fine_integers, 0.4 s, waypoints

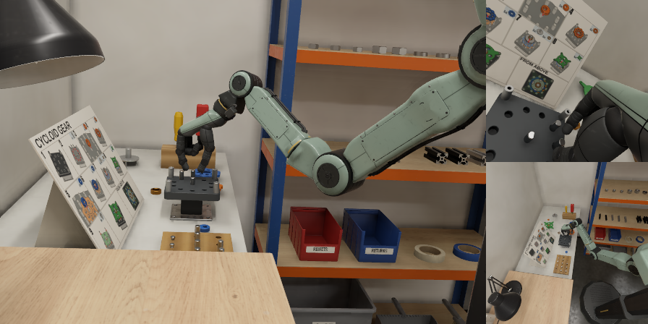R 641 420 120, 1 2 -100, 51 86 2, 11, tips 20 34 149, 20 77 151, 8 52 89, -13 49 79. Base. Camera -629 715 487, 91 -31 -26, -31 -95 7
64083,41989,12040,8327,30214,276,1127,1956,3443,14875,2044,7741,15060,836,5217,8910,-1346,4861,7915,0,0,0

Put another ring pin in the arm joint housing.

58430,42144,15348,8317,30233,240,1049,1928,3470,14876,2039,7776,15010,836,5240,8916,-1347,4829,7814,-20,-1,0
